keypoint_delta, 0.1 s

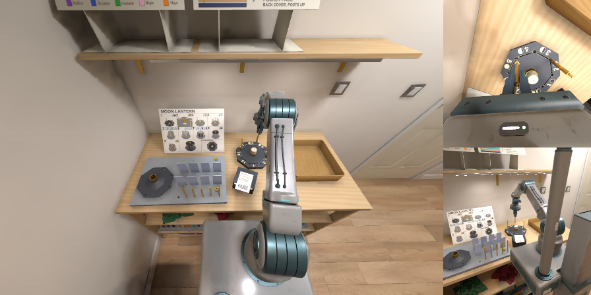R 246 659 715, 0 100 -1, 53 -1 -85, 9. Base. Head -1 49. Camera 811, 0 75 66, 100 0 0

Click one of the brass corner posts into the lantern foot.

R500520501505499494496499509 B500500500 E500500
